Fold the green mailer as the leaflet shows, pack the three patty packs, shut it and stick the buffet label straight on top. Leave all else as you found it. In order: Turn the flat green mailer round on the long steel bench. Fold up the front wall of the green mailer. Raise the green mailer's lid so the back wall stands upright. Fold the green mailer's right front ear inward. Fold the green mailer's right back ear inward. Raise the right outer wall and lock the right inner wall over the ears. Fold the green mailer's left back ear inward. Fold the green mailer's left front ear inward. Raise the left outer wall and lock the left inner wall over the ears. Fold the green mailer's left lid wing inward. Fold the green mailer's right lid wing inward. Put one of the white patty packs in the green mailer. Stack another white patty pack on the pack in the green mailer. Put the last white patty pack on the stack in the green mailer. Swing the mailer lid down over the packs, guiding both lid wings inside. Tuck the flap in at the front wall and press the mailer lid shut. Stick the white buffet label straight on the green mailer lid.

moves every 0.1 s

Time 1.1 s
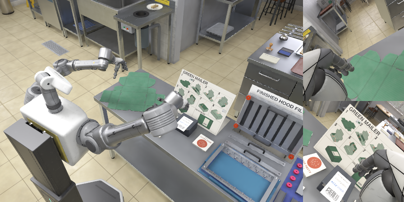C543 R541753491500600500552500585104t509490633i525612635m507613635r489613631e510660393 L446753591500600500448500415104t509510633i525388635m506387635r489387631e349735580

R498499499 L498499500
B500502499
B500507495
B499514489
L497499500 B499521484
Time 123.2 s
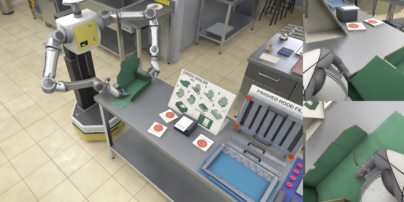C543 R449804611560521577551565443059t510499634i516600637m507547580r489544572e319767573 L495802640451582469438492578029t515480623i516417624m507453580r489457571e497715749

L493501503i500501500
Ri492527489 L493502498t500499500i501503500
L494502494t500496499i501507499m500500497r500500497
Ri492528490 Lt500495499
Lt500494499m500500496r500500497
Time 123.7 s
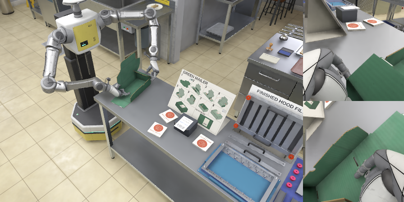C543 R449804611559521578551565443059t510499634i516601636m507547580r489544572e319767572 L494802641451582469438492578029t515481622i517419624m507453577r489457569e497714749

Ri493528489 L495501495t500495500m500500497r500500497
Ri493529489 Lt500496500i500503499m500500497r500500497
Rt501509501 L495501495498498500500t500497500i500501499m500500497r500499497
Rr501503503 L495499496492496498500m500499499r500499499
Ri493530488 L495497497486494496500t500497501m500500501r500499501
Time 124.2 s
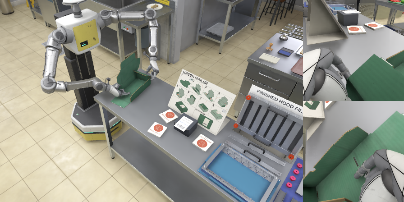C543 R449804611559521578551564443059t510499634i515600637m507547580r489544572e319767572 L494802640454581463436499576030t515481621i517419623m507453573r489456565e497718752

Ri494531487 L496496497483492495500i500501500m500500502r500500503
L496496497482491495500t500498501m500500503
Rt501508501i494532486 L496496497482491495500r500501502
Ri494531487 L495496497482491495500i500501500m500500502r500501502
Ri494529487 L496496497482491495500i500501500m500500502
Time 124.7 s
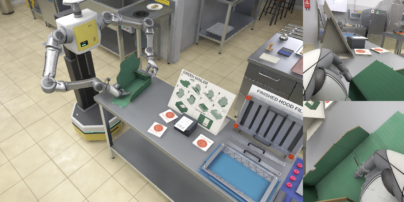C543 R449804611559521578552564443058t510499634i516601637m507547580r489544572e319767572 L495799640468570436428526564030t514482621i516418624m507453577r489457568e489748771

Ri494527488r500502503 L496497498481492495500
Rt501507501i494525489 L496497498481492495500r500500501
Ri493524489 L496498498482493494500t500500501i500499500m500500502r500500502
Ri493522489 L496498498484497492500r500500502
Rt501505501i493519490 L496499498487500491500t500500502
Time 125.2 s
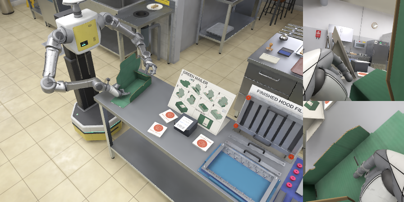C543 R449804611560520577551565443059t510500634i518602636m507547580r489543571e319767572 L495796641481551416429552548029t515480621i516418624m507453580r489457571e464786776

Ri493517490 L497501497492500494500
Ri492516493 Lt500501502
Ri491516495
R500501499500500500500 L500500499500500500500t499503502
Rt501505500i490516496 L500500499
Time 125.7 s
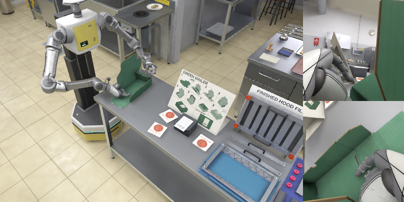C543 R449803610559523577552563442058t511503635i516606632m507547580r490545573e319766572 L495796640482549414432556546029t515481623i516418624m507453580r489457571e454795774

Ri491514496
R498504502t500500499i493512497r500502502
Rt500499500i493511497r500501500
Rt500498500i494510497r500500499
R499511504504500504500t500497500i495509498r500499499 L498501500
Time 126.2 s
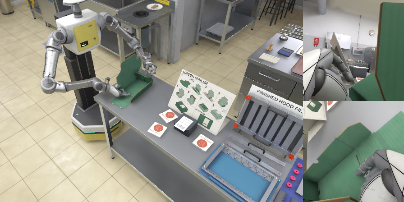C543 R450803610560521577552563442059t511502634i515607634m507547580r490546574e319767572 L495796640482549414432556546030t514482623i516418624m507453580r489457571e455795774

R500517507506500505500t500497500i495508498r500498498 L496501501499499501500
R500518508506500505500i495509497r500499500 L495499501496501497500
Rt500498500r500499499 L495498500492504492500t500500499
L495499500490506488500
Ri492514495r500500501 L495499500489507487500
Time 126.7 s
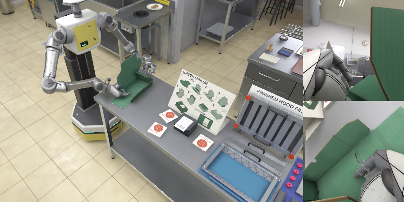C543 R450804611560521578550565444060t510497633i518600637m507547580r489543570e320767573 L493795641482541411442569544030t514481622i516418624m507453580r489457571e444804768

Ri492515494 L495499500492508487500
R498514505t500502500i491516494 L495499499496509487500t500500501
Ri491517494r500501502 L495499497501510488500
L495500496506512489500
Rt500502501i490518494r500502503 L495500495509513490500e532482502
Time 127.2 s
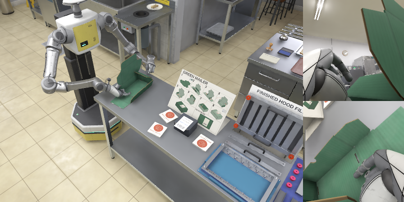C543 R450804611560521578551565444060t510498633i518600636m507547580r489542570e320767573 L491794641476544414465579550029t515481621i516418624m507453580r489457571e445804763

L494501495509512490500e531480501
Ri489519493 L493501495509512489500t500500502e531478501
Ri489519493 L493501496510513489500t500501502e532476499
Ri489519493r500502503 L493502496510513489500
Ri488520492 L494503495510512490500
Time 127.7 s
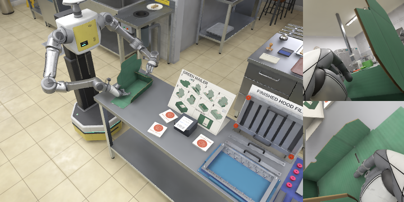C543 R450804611560521578551565444060t510498634i517601636m507547580r489543571e320767573 L488795640468565431496572570031t514482622i516418624m507453580r489457571e462793763

L495503497507509493500t500499501
Ri488520492 L498503498504504497500t500498501
L499502499501501499500
Ri488521492 Lt500497501
Rt500502500r499502503
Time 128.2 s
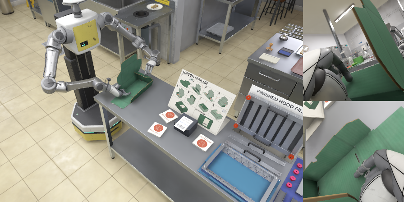C543 R450804611560520578551565444060t510499634i517602636m507547580r489543571e320767573 L487795639468570437503568573031t514483623i516418624m507453580r489457571e467788762

Ri487521491 L508500497499502503500t501496500
R498517504t500501500i487522490 L519499495499505505500
R499518503r500502503 L527498491501506506500
L529499487505505505500
R498518503i486522490 L527501485509504503500t500498499
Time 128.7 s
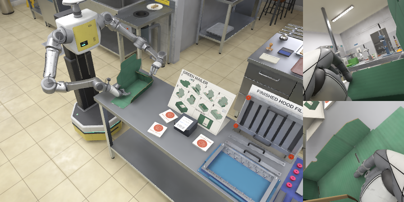C543 R450804611560520577551565443059t510499634i517602636m507547580r489543571e320768573 L497794635457569442504566575028t515479623i516418624m507453580r489457571e473783752

Rt500500499i486523490 L524502485513503501500t500501500i500501500
L517502488515502498500
Ri485523489 L509503491517501496500t500497500i501506499m500500499r500500499
Rt500500501i485524489 L504505494518501494500m500500497r500499498
Rr501503503 L503505495518501494500t500495499r500500497
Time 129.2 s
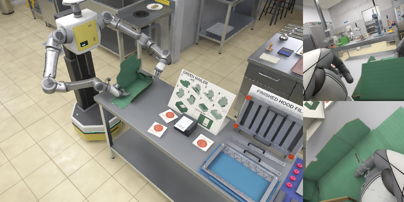C543 R450804611560520577551565443061t510498633i517602636m507547580r489543571e320768573 L503797631459584466510541590024t515478623i517424623m507453578r489456570e483769742

Ri485524489 L502505495518501493500t500495498i500503499m500500497r500500497
L502505495518501493500t500499500i499498501m500500501r500500501
R498519504i485525488r500502504 L502505496518501493500m500500504r500500503
L502505497518501494500
L501505497518501494500i500499500
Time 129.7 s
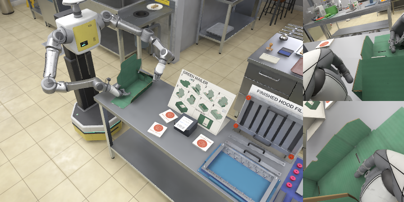C543 R450804611560521578552564443061t510498634i516602635m507547580r490543571e320768573 L504800631468595496514509599024t515477623i517422624m507453580r489456571e490755734

Ri485526488 L501506496518501493500
Rt500502500 L499504499513501495500
L494501502t500499499
R498519504504500505500r499503504 L491501505502500499500
Ri485527487 L489501506
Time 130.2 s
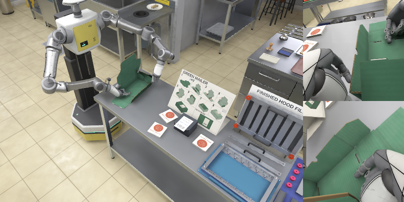C543 R450804611559521578552564444059t510499634i516601635m507547580r490543571e320767573 L503801632474596511515493599023t515476622i517422624m507453580r489456571e491748729

L489501506
Ri486529487 L488501505
Rr500503503 L489501501
Ri488530487 L490501495t500500501e498505498
Ri488530487 L492501491e497506494
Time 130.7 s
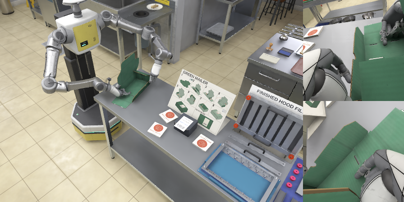C543 R450804612558521578552565444059t510498634i515600635m507547580r489544571e320767572 L498801633474596511515493599025t515479622i517422623m507453580r489456571e492748732

Ri489530487 L491502490
Rr501502503 L492502492
Lt501495500
Ri490530488 Lt501493500
L496502498t501492500
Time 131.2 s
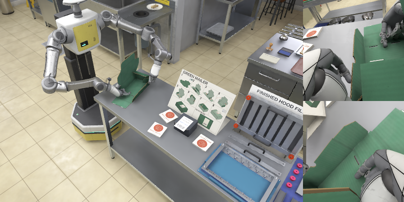C543 R450804612558521579552565444060t510498633i515600635m507547580r489544571e321767572 L497801631474596511516492598028t514482623i517422623m507453580r489456571e491749730

Ri491530489 Lt502491500
Ri492530489 Lt502490499
Lt501492499i499496500
Rt500503501i493531488 L501503500499497501500t501493499i499495500
L507503504498494501500i499495500
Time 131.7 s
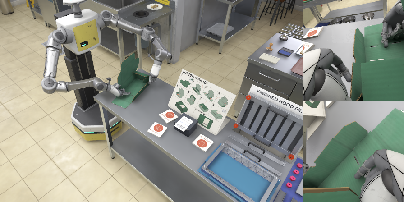C543 R450804612559521578552564444060t510498634i515600636m507547580r489544571e320767572 L498801631473596511514493599028t515479622i516418624m507453580r489456571e491749730

Ri494532488 L512503509497489501500i500499500
L515503513497485501500
Ri495532488 L516504516497483501500t500499500
Ri495533487r501502503 L517503517497483501500t500501500
Ri495534486 L512502512498487501500t499505500
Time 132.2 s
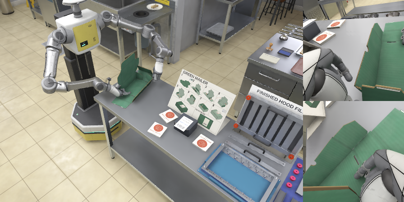C543 R450804612558521578552565444059t510498634i515600636m507547580r489544572e321767572 L504802638471596499490497599024t515475622i516418624m507453580r489456571e492750743

L506502505499494501500t499505500
R497519500i495533486
R497519500i495533486 Lt500502500
Ri496532487
Ri496531487
Ri496529488r501502502
Ri496528488 L502502499
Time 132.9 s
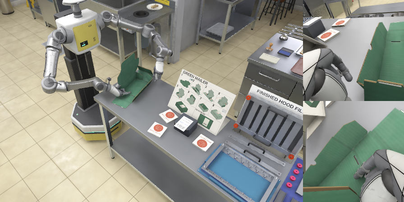C543 R450804612558521578552565444059t510499634i516599638m507547580r489544572e321767572 L506803639470595497485498599029t515480622i516418624m507453580r489456571e492750746

Rt500502500i496526489
Ri496525489
Ri496523490
Rt500502500i496521490 L500500500
L500500500
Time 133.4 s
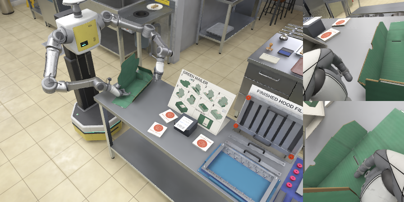C543 R450804612558522578551565444060t510498634i517600634m507547580r489543570e321766572 L506803639470595497485498599029t515481622i516418624m507453580r489456571e492750746

Ri495520494
Ri495521495r501503504 L501501501502498501500t500498500i500503500
L504502504506494504500i500502499
Ri494522495 L508503508510491508500t500500501i500501500
Rt500503501 L510504510512489510500t500498500i500502500
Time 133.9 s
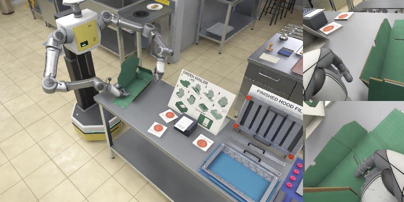C543 R450804612558522578551565444060t510498633i517601635m507547580r490543571e321766572 L507804641465594502478490597027t515479622i517420623m507453580r489456571e493748744

Ri494522494r500503505 L508505511512489509500t500496499i501505499m500500499
L505503509510491507500t500501500i500501500
Ri492522492 L501503507508494506500t500500501m499500500e507474493
L498502508506495505500t500500501e510458496
Ri490522491 L494501511504496503500t500499500m500500501e509454502
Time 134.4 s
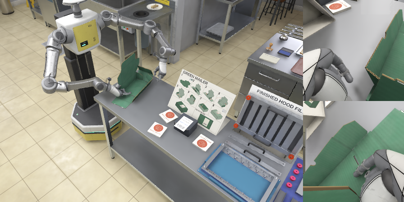C543 R450804612559521578551565444061t510498634i519603636m507547580r490543571e321767572 L508805646452587511467471590025t515478623i517421623m506453580r489456571e495738742

L489502506e505467501
Ri489522491 L488501495e503478491
Rr499504505 L489500485e501485484
Ri488522491 L490499482e500486482
Ri487522491 L490498483e500488482
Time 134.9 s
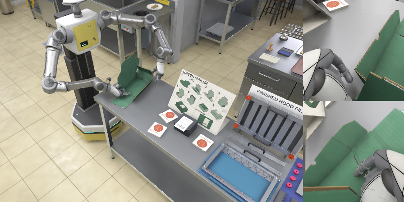C543 R450804612559521578551565444061t510498634i519603636m507547580r490543571e321767572 L503805644451586511466469589025t515478622i517421623m507453581r489456571e497725738

L491496484t500499500e499486484
Rt500502500i486521490 L494496489e500489487
L497499494e500496493
Ri485521489 Lt500498500
hold
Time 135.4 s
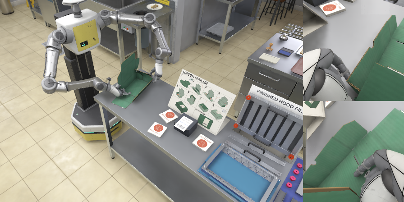C543 R450804612559521578551565444061t510498634i518603635m507547580r489544571e320767573 L500804639451586511466469589025t515478622i517421623m507453581r489456571e497721733

Ri484521490
hold
hold
Ri483521490r499503505 L499500499
hold
hold
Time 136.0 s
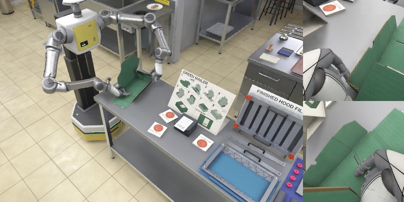C543 R450804612559521578552564444061t510499634i518603635m507547580r489543572e320767573 L500803639451586511466469589024t515477622i517421623m507453581r489456571e497721733

Ri482521490
hold
hold
Ri481521489 L498500498497506497500
Rr500503504 L495498498494512495500
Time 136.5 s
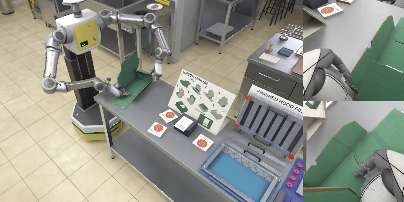C543 R450804612560521578552564443060t510499634i517603636m507547580r489544572e320768573 L499803639454588511470473591024t515477622i517421623m507453581r489456571e497721734

L494497498493515494500
L494498499493516494500t500500499i500501500
L494498499492516493500
Ri481522488 L493497499492516493500
L493497499492516494500
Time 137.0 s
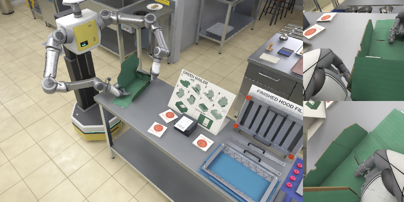C543 R450804612560521578552564443061t510498634i517603636m507547580r489544572e320768573 L497802639468594510495488599024t515477621i517422624m507453581r489456571e497724737

L493497499493515494500
L495499500495509496500t500500501
Rt500502500i480522488r500502503
L499500499
hold
Ri480522487 L499500498
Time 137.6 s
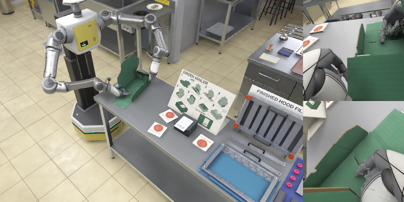C543 R450804612560521578552564443061t510498633i517603636m507547580r489543572e320768573 L496802639474596508505494600024t515478622i517422624m507453581r489456571e497726739

L497500495
Ri480523487 L495500492
L494500490i500499500
L494501490t500498500
Rt500503501i479523488 L496501493
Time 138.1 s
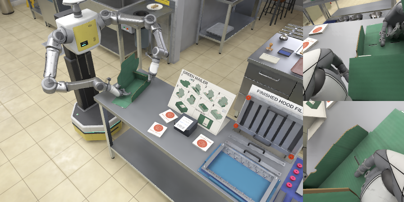C543 R451804612559521578552564443061t510498633i517603635m507547580r489543572e320768573 L494801636473596508506494600026t515479622i517422623m507453581r489456571e497725736

hold
Lt500497499i500501500
Lt501494499i501504499m500500498r500500499
Lt501493499i501505499m500500497r500500498
L498501496500500501500t500494499i500502499m500500498r500500499
